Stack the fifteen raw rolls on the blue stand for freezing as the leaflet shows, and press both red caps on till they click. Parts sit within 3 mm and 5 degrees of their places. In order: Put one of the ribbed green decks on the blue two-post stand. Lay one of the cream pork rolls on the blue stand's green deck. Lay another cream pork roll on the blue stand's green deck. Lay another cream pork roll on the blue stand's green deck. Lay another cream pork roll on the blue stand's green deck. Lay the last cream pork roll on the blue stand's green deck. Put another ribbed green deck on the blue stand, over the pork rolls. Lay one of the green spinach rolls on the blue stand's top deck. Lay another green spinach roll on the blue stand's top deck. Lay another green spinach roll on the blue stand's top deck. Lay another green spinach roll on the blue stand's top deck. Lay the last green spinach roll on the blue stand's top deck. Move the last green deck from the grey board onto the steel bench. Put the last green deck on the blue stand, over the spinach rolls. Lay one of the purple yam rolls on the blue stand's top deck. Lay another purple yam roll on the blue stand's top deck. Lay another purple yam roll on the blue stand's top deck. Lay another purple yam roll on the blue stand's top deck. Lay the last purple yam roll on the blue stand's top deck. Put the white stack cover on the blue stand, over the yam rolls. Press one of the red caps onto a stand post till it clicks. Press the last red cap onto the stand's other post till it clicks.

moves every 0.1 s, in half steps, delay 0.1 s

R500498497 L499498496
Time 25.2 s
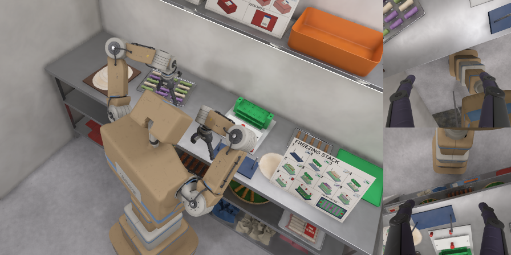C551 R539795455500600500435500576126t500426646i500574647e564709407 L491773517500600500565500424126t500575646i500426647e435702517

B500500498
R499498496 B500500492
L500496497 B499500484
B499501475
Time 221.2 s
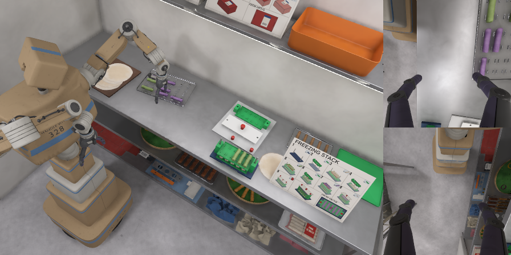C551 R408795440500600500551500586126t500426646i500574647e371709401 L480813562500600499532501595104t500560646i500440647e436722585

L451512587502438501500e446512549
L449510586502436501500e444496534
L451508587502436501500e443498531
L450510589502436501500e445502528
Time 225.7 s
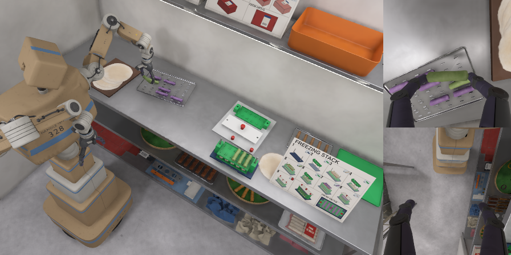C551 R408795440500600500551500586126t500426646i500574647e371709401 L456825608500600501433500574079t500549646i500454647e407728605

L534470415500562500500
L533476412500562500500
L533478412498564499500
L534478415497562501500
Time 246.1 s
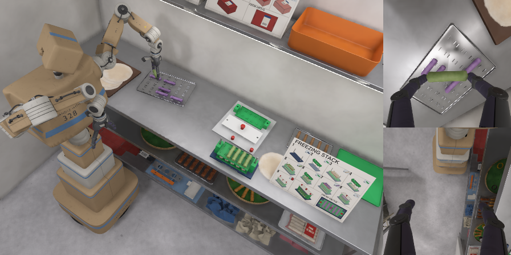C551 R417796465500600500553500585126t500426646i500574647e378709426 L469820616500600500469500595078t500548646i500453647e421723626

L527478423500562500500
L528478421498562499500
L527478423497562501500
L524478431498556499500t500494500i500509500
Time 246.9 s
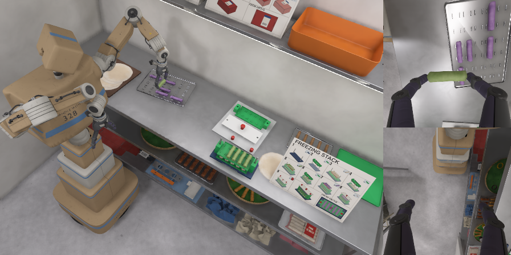C551 R417795465500600500553500585126t500426646i500574647e378709426 L480812587500600501548499588075t500547646i500455647e439721616

Lt500498500i500503500
L498496499498500499500i500502500
Lt500499500i500501500
L497496501
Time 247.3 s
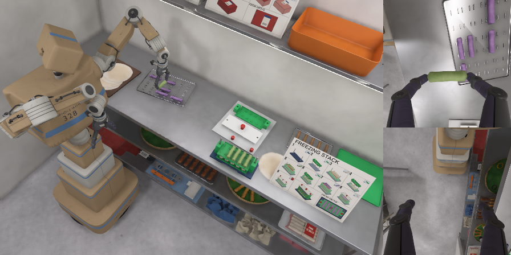C551 R417795465500600500553500585126t500426646i500574647e378709426 L481812585500600500553500585075t500547646i500455647e440720615

hold
B502500500
Lt500498500i500503500 B505499500
Lt500497500i500505500 B509498500
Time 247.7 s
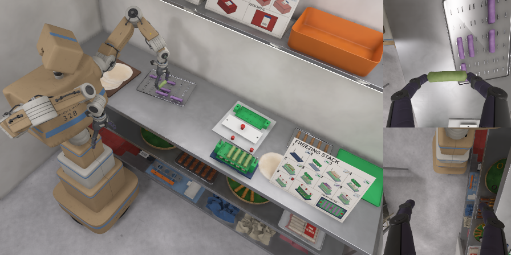C551 R417795465500600500553500585126t500426646i500574647e378709426 L481811585500600500553500585076t500547646i500454647e440720615

Lt500496500 B514496500
Li500506500 B518495500
B522495500
Lt500497500i500505500 B525494500
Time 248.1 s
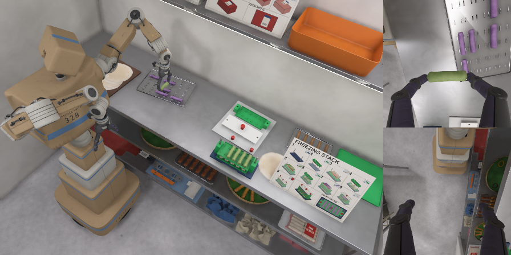C551 R421795460500600500553500585126t500426646i500574647e382709422 L485812581500600500553500585076t500547646i500454647e444720611

B529493500
Lt500498500i500504500 B533492500
B536492499
Li500503500 B538491499
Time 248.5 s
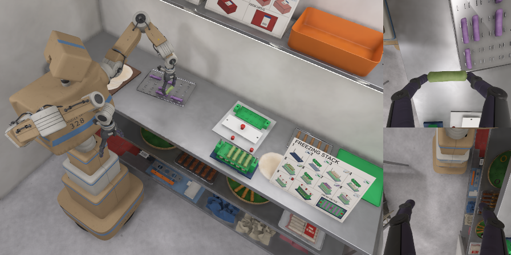C551 R430795452500600500553500585126t500426646i500574647e391709413 L494812572500600500553500585076t500547646i500454647e453720602

B541490500
Lt500497500i500504500 B544489500
B546489500
B547489500
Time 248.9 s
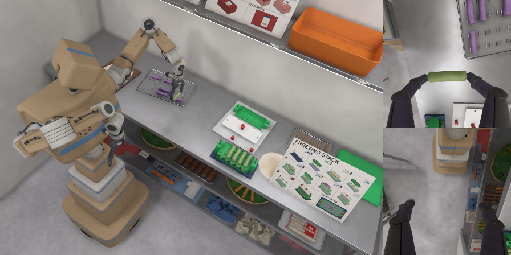C551 R442795439500600500553500585126t500426646i500574647e404709401 L506811559500600500553500585076t500547646i500454647e465720589

B550488499
B550488499
B551487500
B551487500
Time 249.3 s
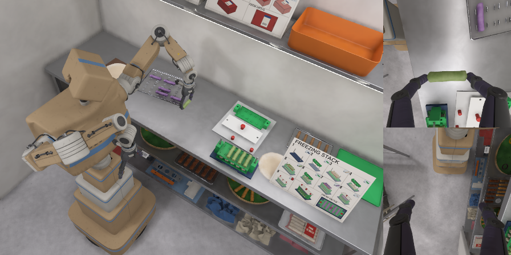C551 R457795424500600500553500585126t500426646i500574647e418709386 L521812544500600500553500585076t500547646i500454647e480720574

B552488499
B551488499
B551488500
B549488500
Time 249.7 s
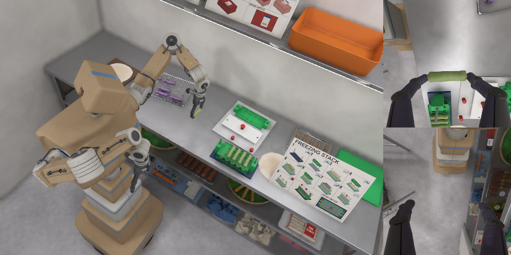C551 R473795408500600500553500585126t500426646i500574647e434709370 L537812528500600500553500585076t500547646i500454647e496720558

B547488500
B547489500
B545490499
B543490499
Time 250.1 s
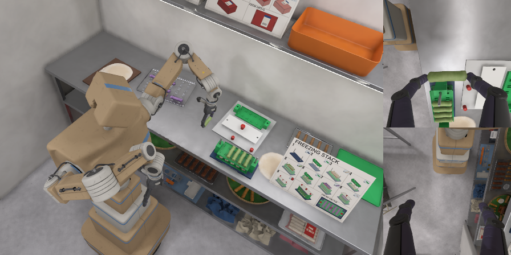C551 R487795392500600500553500585126t500426646i500574647e448709355 L552811513500600500553500585076t500547646i500454647e511720543

B540490500
B537491500
B535492500
B531492500
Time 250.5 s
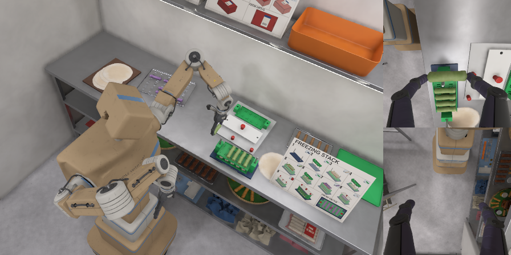C551 R500795380500600500553500585126t500426646i500574647e461709342 L565812500500600500553500585076t500547646i500454647e523720531

B527493500
B523494500
B520495500
B516496500
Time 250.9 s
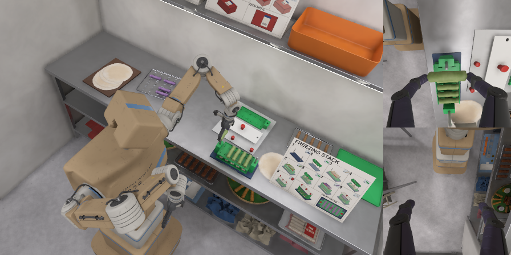C551 R508795371500600500553500585126t500426646i500574647e469709333 L573812491500600500553500585076t500547646i500454647e532720522

B512498500
B508498500
hold
hold
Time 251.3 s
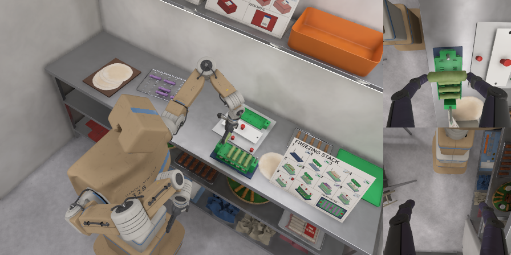C551 R512795367500600500553500585126t500426646i500574647e473709329 L577812487500600500553500585076t500547646i500454647e536720518

hold
hold
hold
L508514498
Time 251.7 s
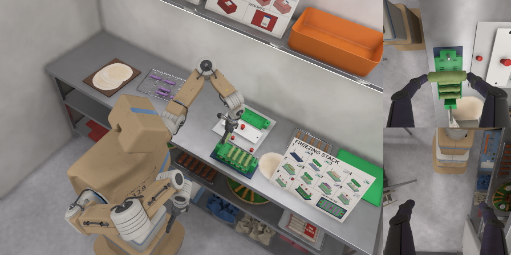C551 R512795367500600500553500585126t500426646i500574647e473709329 L577811487500600500553500585076t500547646i500454647e536720518

L515534497
L513560498500498500500
L503572499
L498566499
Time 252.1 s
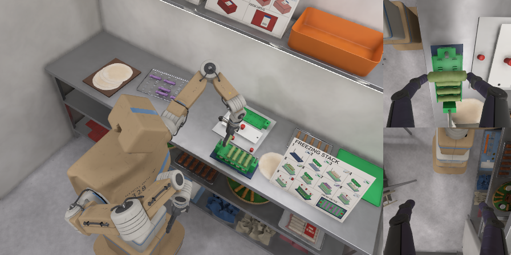C551 R512795367500600500553500585126t500426646i500574647e473709329 L580819487500600500553500585076t500547646i500454647e541724517

L496544500
L497522498
L496510500
L496504500500500500500
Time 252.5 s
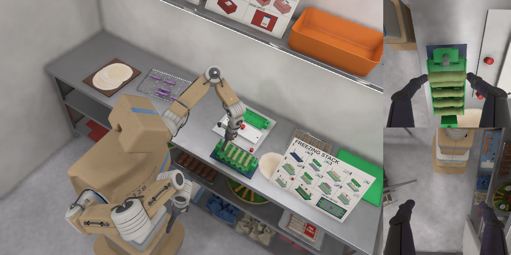C551 R512795367500600500553500585126t500426646i500574647e473709329 L580830487500600500553500585076t500547646i500454647e545731517

L496502500
hold
hold
hold
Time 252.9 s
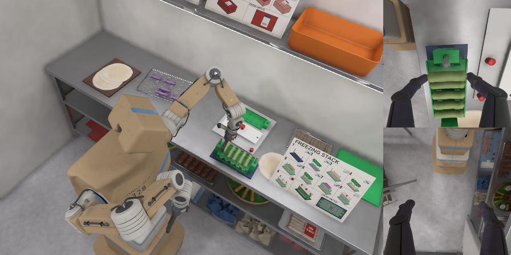C551 R512795367500600500553500585126t500426646i500574647e473709329 L580831487500600500553500585076t500547646i500454647e545732517

L496510500
L496524500
L496526500
L497520498
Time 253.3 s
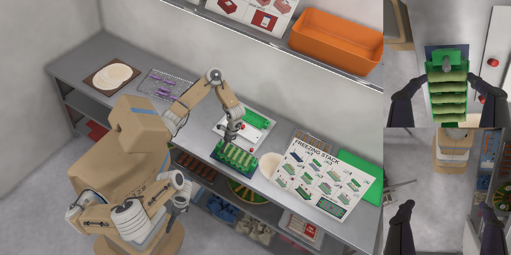C551 R512795367500600500553500585126t500426646i500574647e473709329 L579835487500600500553500585076t500547646i500454647e546733517

L497510498501500498500
hold
Lt500498500i500503500
Li500502500
Lt500499500
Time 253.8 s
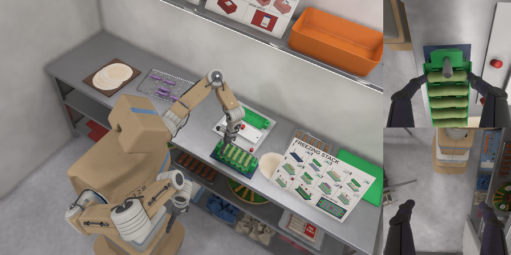C551 R512795367500600500553500585126t500426646i500574647e473709329 L579837486500600500553500585076t500547646i500454647e547735517

L497496501i500501500
Lt500501500i500499500
L497494501t500503500i500497500
Lt500505500i500495500
L496494500t500517500i500483500
L496490500
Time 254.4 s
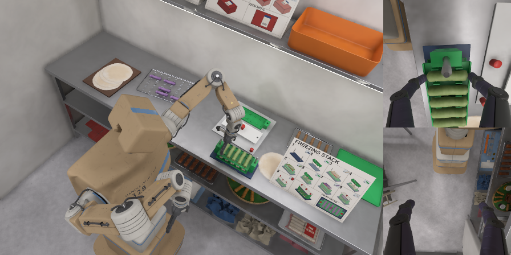C551 R512795367500600500553500585126t500426646i500574647e473709329 L579837487500600500553500585084t500551646i500450647e547735517

L498476499
L498460499
L496436500
L496418500t500499500
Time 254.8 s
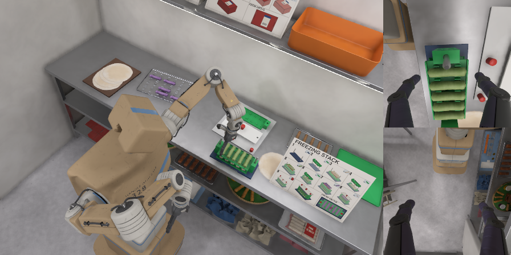C551 R512795367500600500553500585126t500426646i500574647e473709329 L580831486500600500553500585112t500565646i500437647e546732517

L496416500
L496422500
L497440498
L498462499
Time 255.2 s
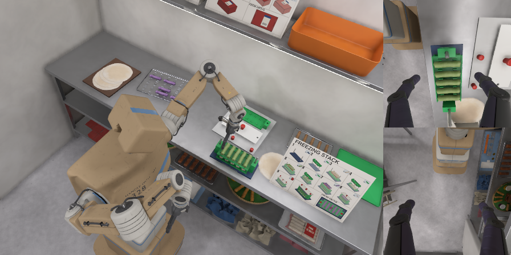C551 R512795367500600500553500585126t500426646i500574647e473709329 L579815487501600500553499585111t500564646i500436647e539723517

L497480501
hold
hold
hold
hold
